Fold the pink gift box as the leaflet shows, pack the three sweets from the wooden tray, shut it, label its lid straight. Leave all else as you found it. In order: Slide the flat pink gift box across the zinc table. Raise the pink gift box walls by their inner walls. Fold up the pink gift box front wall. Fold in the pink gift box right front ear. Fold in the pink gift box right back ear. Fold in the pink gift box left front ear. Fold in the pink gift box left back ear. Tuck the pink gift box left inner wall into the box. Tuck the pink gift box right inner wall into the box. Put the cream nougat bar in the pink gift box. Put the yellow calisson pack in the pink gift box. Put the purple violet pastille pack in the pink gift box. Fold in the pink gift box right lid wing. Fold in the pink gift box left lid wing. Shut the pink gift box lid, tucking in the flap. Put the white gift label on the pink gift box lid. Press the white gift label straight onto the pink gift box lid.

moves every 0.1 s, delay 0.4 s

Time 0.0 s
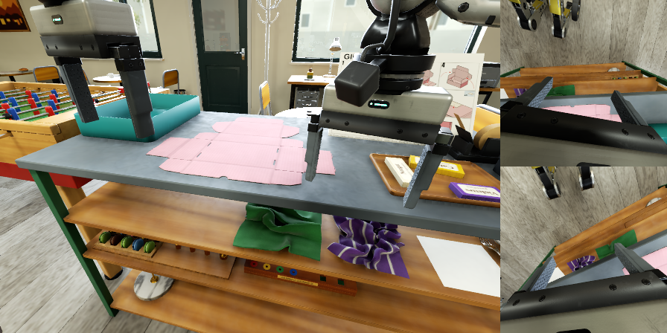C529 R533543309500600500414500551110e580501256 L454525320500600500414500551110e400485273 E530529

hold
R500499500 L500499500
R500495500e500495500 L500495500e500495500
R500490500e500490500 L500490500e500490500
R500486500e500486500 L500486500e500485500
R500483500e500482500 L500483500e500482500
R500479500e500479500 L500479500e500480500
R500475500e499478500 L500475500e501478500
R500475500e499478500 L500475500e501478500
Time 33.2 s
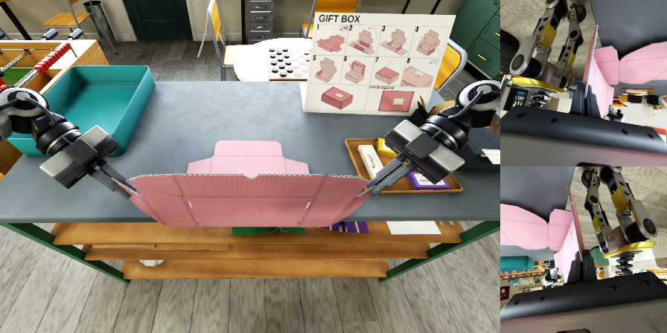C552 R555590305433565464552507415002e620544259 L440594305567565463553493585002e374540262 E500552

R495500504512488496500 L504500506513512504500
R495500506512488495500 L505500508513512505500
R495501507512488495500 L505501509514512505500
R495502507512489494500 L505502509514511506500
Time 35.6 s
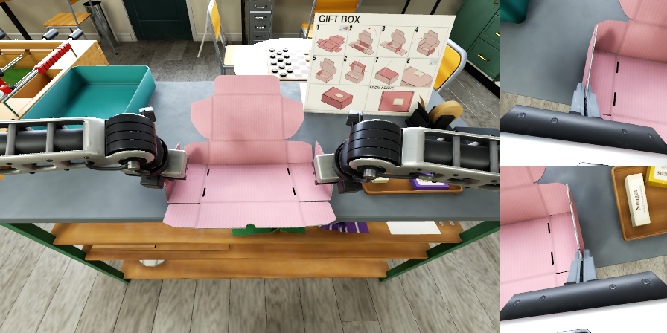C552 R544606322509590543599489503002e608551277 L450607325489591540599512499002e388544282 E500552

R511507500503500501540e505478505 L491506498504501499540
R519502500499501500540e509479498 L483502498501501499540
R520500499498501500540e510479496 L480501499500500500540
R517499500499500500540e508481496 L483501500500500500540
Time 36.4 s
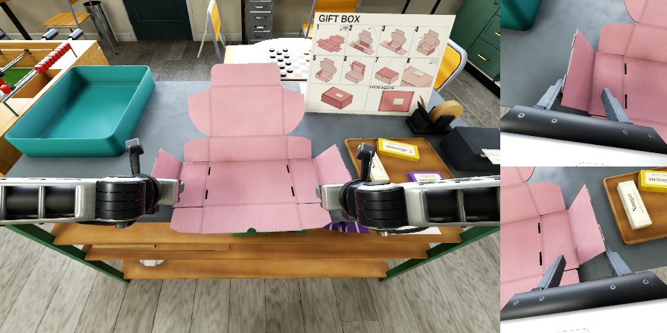C552 R551615321508578562599490500083e612545275 L444615325491578562599511500082e383549274 E500552

hold
hold
R500500493494502504500 L500492500496496495500
R500501485488505509500 L500484500492492491500
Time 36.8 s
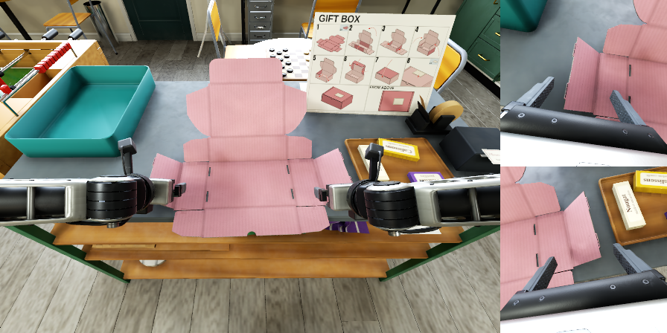C552 R553615321508578562599490500106e613542274 L442615325491578562599511500105e382548272 E500552

R500500482487506511500 L500480500491490490500
R500501482487506510493 L501482501491490490500
R496501483487507510500 L504485502491489491500
R492502484488509510486 L506487503491488491494
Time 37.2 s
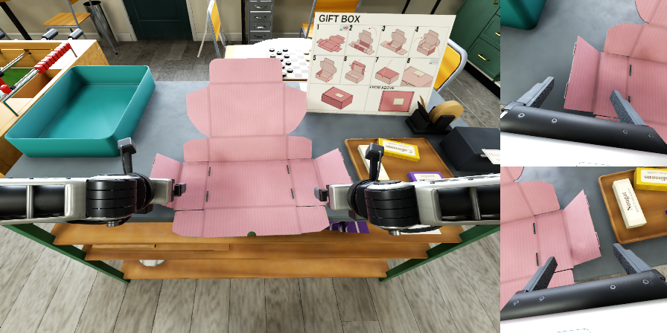C552 R553615320507581559600492499106e613541273 L442614325492580560600508503105e381547271 E500552

R488503485491511510500 L511491504492488491500e506495511
R483505486492513509486 L515495505494488492495e510498515
R480505487493514509500 L518499506495487493500
R479505488494514508486 L520502508495486493495
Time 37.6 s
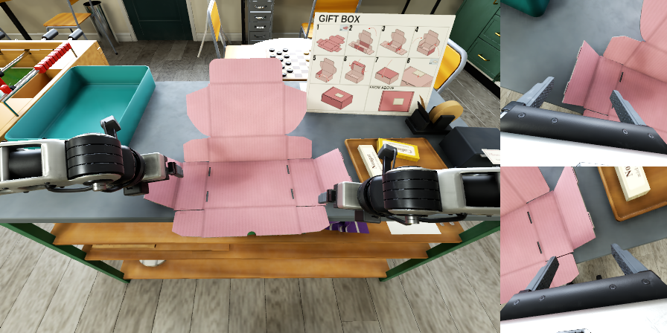C552 R552615312498591541599507489099e617538269 L443606325496588547598494518105e380542272 E500552

R478505488494515508500 L522502508495486493500
R478505488494515508486e490509511 L522503508495486493495
R479505489494514507500 L521503508495486493500
R479505489493514507486 L521502508494486493495
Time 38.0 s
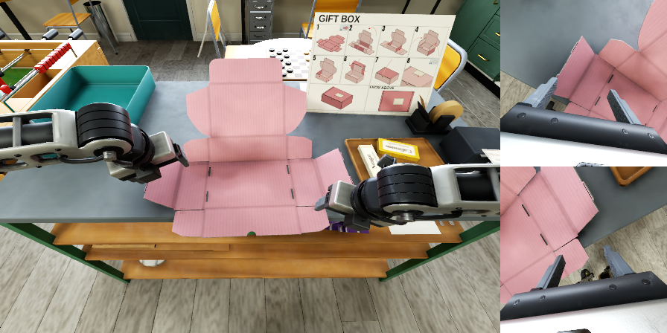C552 R545617306491595530593519469073e615541270 L449603327500593537591485538094e384542278 E500552

R479505488493515507500 L522502508494485494500
R478505488493515507487 L522503507495485495494
R478505488493515507500 L521502508495486494500
R479505489493515506490 L521502508494486494496
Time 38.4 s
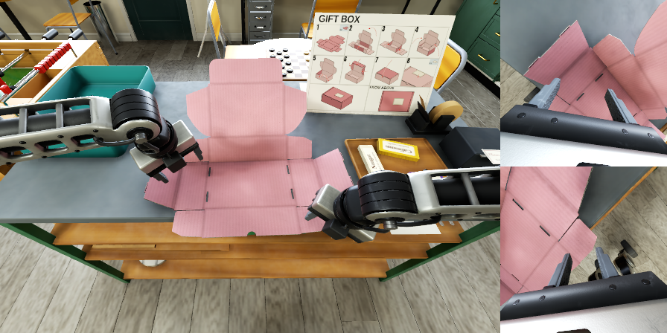C552 R535619301486596524581525447045e611545275 L459605331502595530579480558084e392545285 E500552

R479506490493515506500e488512507 L521503508494485495500
R480507491494515507494 L521504507494485496500
R481509494496515508500 L519506507494485496500
R482511496498514509500 L517509506494485496496e517505507
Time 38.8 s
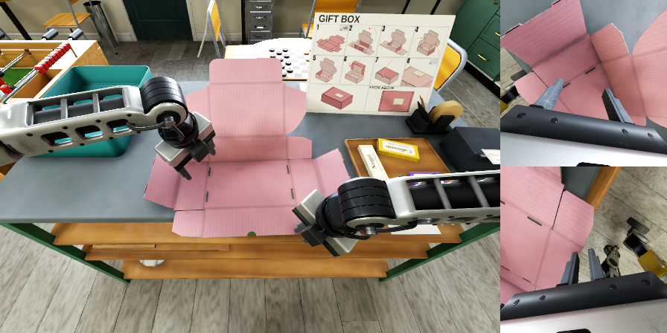C552 R526622295480597517563526427018e606552278 L468606334505597522561479576073e400549291 E500552

R484513500499514510500e499521486 L515514505494485496500e515506505
R487514502500514511500e502524479 L513518504494485496500
R488515503501514512500e502525475 L511520504494484496500
R488515504501514512500e501525474 L510521503493484497500
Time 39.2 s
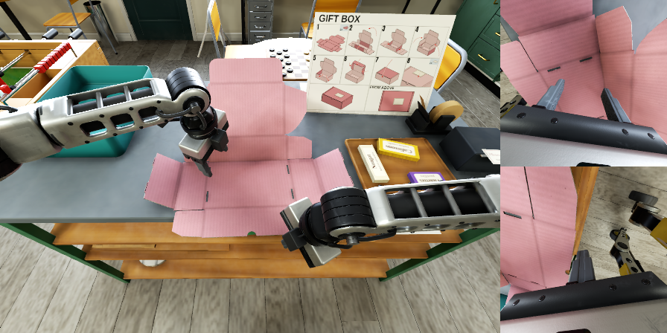C552 R517625292474595514541524412000e602558280 L477607338508599514540484590069e410552296 E500552

R487514504501513512500e499524473 L510522503493485497500
R488514504500512511500e497522475 L510521503494486498500
R491513503500507507500e495516483 L505517502496491499500
R493511502e494511491 L502513501
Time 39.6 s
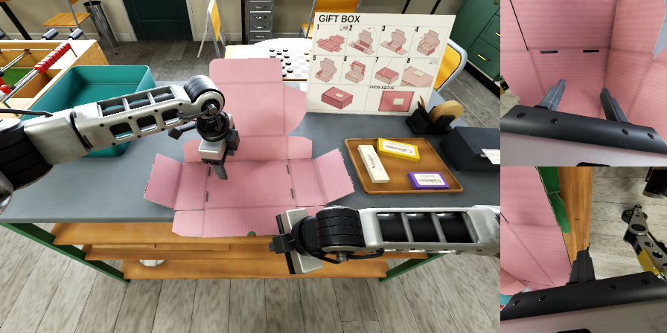C552 R510631292462590521516528406000e601569272 L483615340511599506516492598065e417555297 E500552

R496506502 L500511500
L500510500
hold
hold
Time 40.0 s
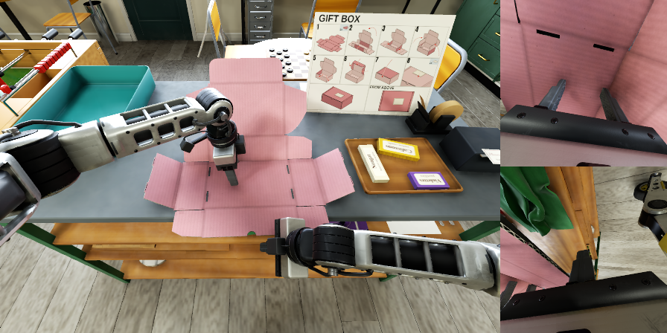C552 R505637294453584528496529404000e600578262 L487624341514599499497501600065e423560297 E500552

hold
hold
L500510500
R500501502
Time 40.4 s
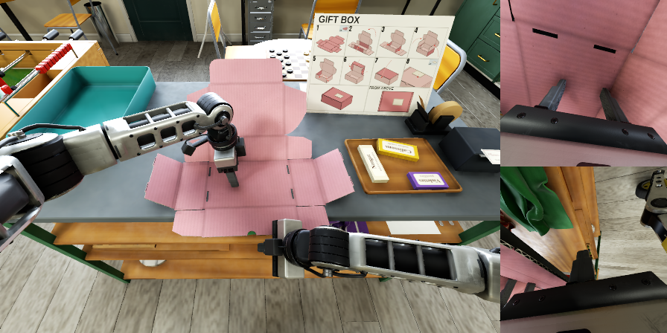C552 R504639295453584528496530405000e599579262 L487626341514599500496500600065e424561297 E500552

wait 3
R500500506
R500498511e498502500
R500488509498500500500e499503497
R500478504495499500500e499502497
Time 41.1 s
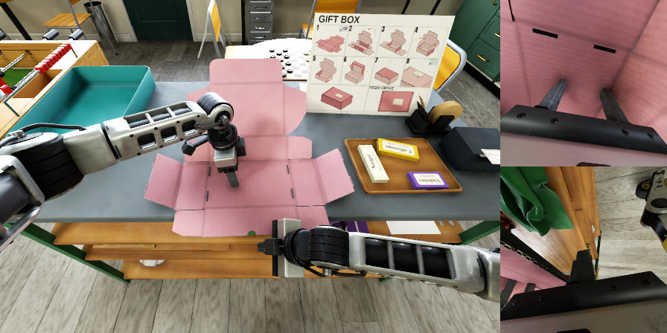C552 R504639295453584528496530405000e599579262 L487626341514599500496500600065e424561298 E500552

R500473506494499500500e498502499
R499473511495499500500e496500506
R498474516495499500500
R498476521494498500500 L499510498
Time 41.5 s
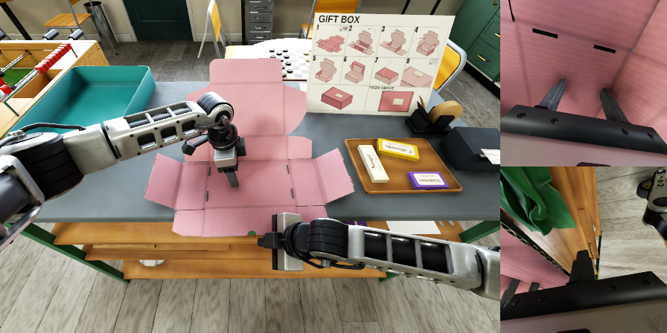C552 R504637298453584527496529404000e598580261 L487625341514599500496500600065e424561298 E500552

R498481526494498500500
R498485529494499499500
R499488529493499499500
R499489529493499499500 L499510498
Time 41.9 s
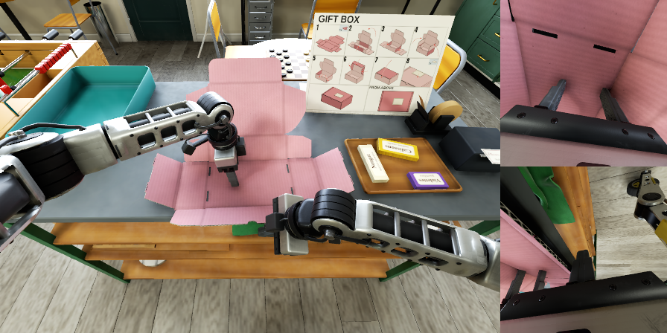C552 R504625301453586519498520402000e597579264 L487625342514599500496500600065e424561298 E500552

R499491530493498500500
R499495529493498500500
R499497522496499500500
R499498513
